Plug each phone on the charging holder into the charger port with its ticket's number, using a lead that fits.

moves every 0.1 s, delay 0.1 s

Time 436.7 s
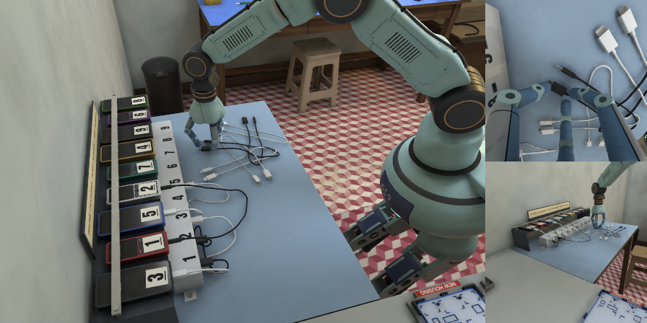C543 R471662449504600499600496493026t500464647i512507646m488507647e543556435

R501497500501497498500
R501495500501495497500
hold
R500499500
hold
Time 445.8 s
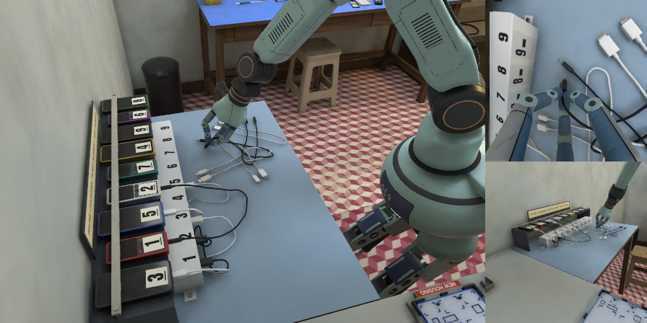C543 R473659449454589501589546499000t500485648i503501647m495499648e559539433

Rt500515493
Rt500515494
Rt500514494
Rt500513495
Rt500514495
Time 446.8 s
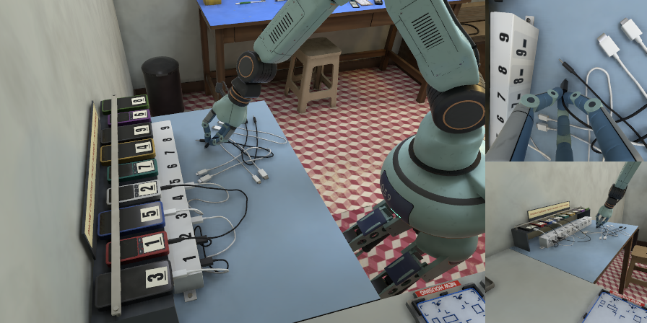C543 R473659449454589501589546499000t500486649i500502646m494497648e559539433

Rt500518490i486489489m521494487
Rt500517491
hold
hold
hold
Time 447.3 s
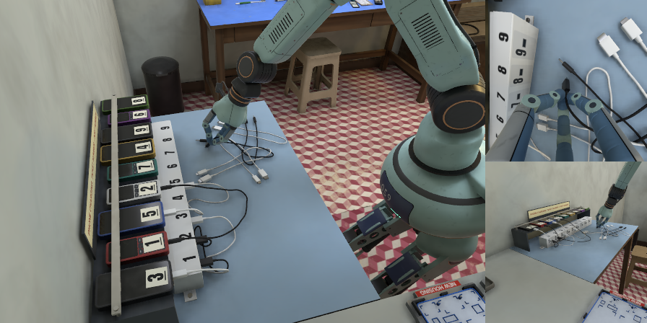C543 R473659449454589501589546499000t500490647i500505647m495497647e559539433

hold
R500501501
hold
hold
Rt500510495i493489493m515497492
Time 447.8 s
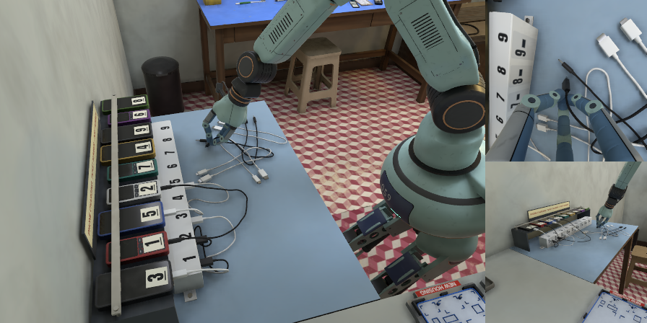C543 R473659449454589501589546499000t500490647i498506646m494498648e558539433

hold
R500500500
R500497499500497499500
R499494497500492498500t500512494i490487491m518496490
R500494493500488497500t500514493i488485489m520494488
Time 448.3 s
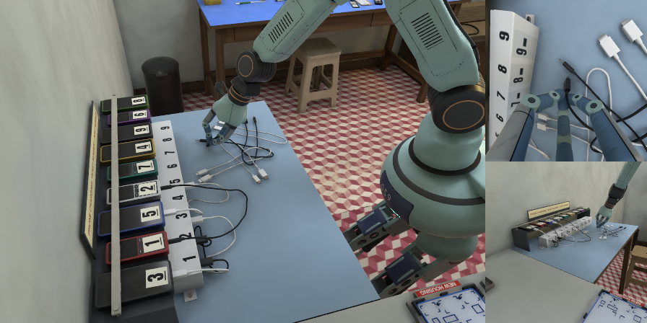C543 R473658448455589499589545502000t500489647i499507647m494498648e559539433

R500496490500485496500t500515492i486484487m522493486
R499499488501484496500t500517491i484483486m524492484
R499501488501484496500t500519490i482482484m526491482
R499503489500484497500t500519489i482482483m527491481
R500506492500486497500i482482483
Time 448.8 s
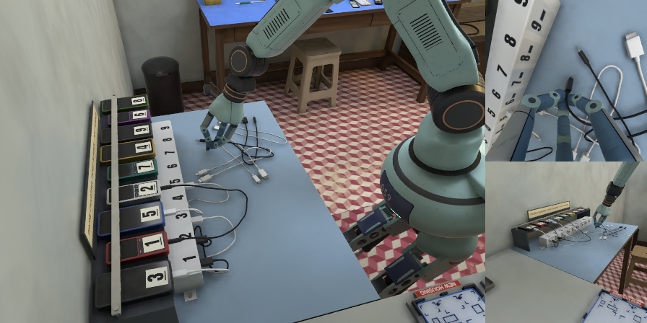C543 R474658443463592489588539528000t500490647i498506646m494497648e558540433

R502508497501491496500
R503508501502496496500
R504508503502498495500
R504508503502499495500
R502506503501500496500
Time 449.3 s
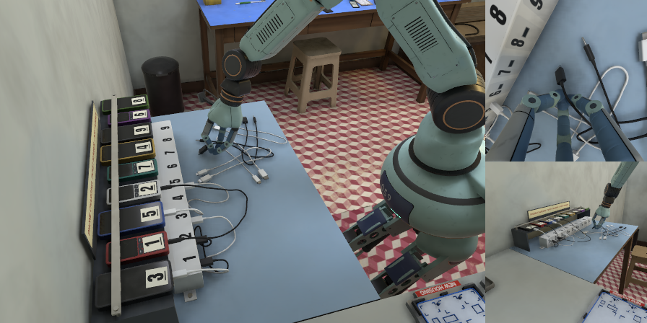C543 R475662442472595487587531539000t500490647i498507646m494497648e555543434

R502504503501501498500
R502503502501501499500
hold
hold
hold
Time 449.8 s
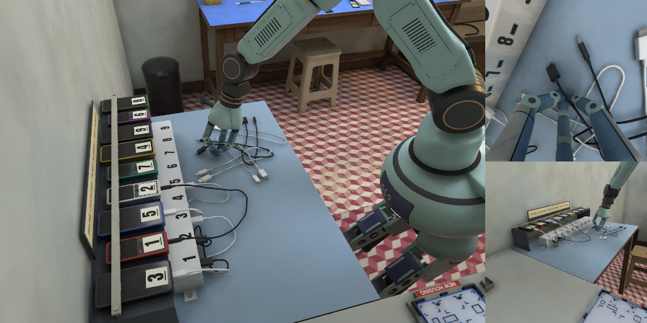C543 R476663443475596489588528539000t500490647i498507646m494497648e553544434

Rt500515491i485487486m522492484
Rt500499497i503498496m503502494
Rt500481500i524510501m482514499
Rt500477500i531513501m474519500
Rt500478501i528509502m477518502
Rt500489500
Ri507501500
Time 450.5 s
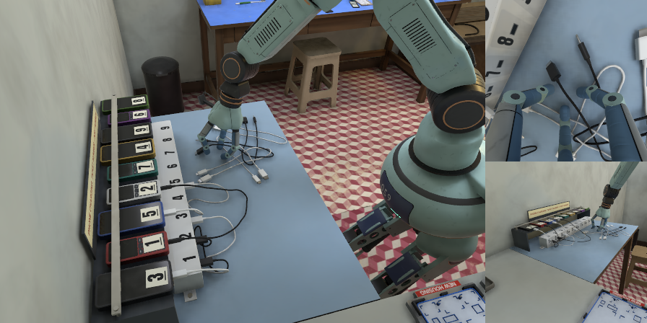C543 R476663443475596489588528539044t500468647i524517647m474513647e553544434

hold
hold
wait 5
R500499500500500499500
R499498500501499496500
R499497499502499494500
